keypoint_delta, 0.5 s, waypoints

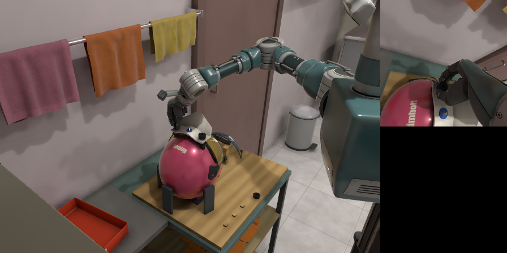R -51 556 988, 0 100 0, -47 0 88, 18, tips 16 31 124, 23 63 124, 6 66 125, -10 40 62, -21 39 57. Base. Camera 1639, 0 50 87, 100 0 0

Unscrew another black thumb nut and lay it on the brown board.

R504500503504499530493499468t498512496i500496499m500493498r500500496l500501495 B500500500
